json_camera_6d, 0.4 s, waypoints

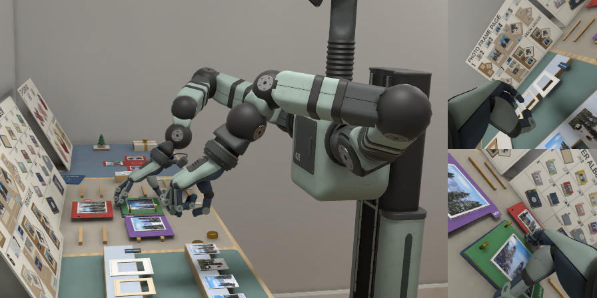R -216 142 1586, -4 98 17, -97 1 -23, 81, tips 12 -21 98, 18 98 100, 3 99 100, -11 100 97. L -65 123 1092, -4 98 20, 97 0 22, 9, tips 15 -24 91, 15 -55 92, 5 -37 62, -8 -34 55. Base. Camera 469, 3 -98 -19
{"right": {"position": [-0.216, 0.142, 1.586], "rotation": [0.229, 0.178, -0.957, -0.973, 0.005, -0.232], "gripper": 0.081, "thumb": [0.012, -0.021, 0.098], "index": [0.018, 0.098, 0.100], "middle": [0.003, 0.099, 0.100], "ring": [-0.011, 0.100, 0.097]}, "left": {"position": [-0.065, 0.123, 1.092], "rotation": [-0.219, -0.203, 0.954, 0.975, -0.001, 0.223], "gripper": 0.009, "thumb": [0.015, -0.024, 0.091], "index": [0.015, -0.055, 0.092], "middle": [0.005, -0.037, 0.062], "ring": [-0.008, -0.034, 0.055]}, "base": [0.000, 0.000, 0.000]}

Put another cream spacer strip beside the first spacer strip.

{"right": {"position": [-0.214, 0.092, 1.576], "rotation": [0.229, 0.178, -0.957, -0.973, 0.005, -0.232], "gripper": 0.081, "thumb": [0.012, -0.021, 0.098], "index": [0.018, 0.102, 0.097], "middle": [0.003, 0.099, 0.100], "ring": [-0.011, 0.100, 0.096]}, "left": {"position": [-0.065, 0.123, 1.092], "rotation": [-0.219, -0.203, 0.954, 0.975, -0.002, 0.223], "gripper": 0.009, "thumb": [0.015, -0.024, 0.090], "index": [0.015, -0.055, 0.092], "middle": [0.005, -0.037, 0.062], "ring": [-0.008, -0.034, 0.055]}, "base": [0.000, 0.000, 0.000]}
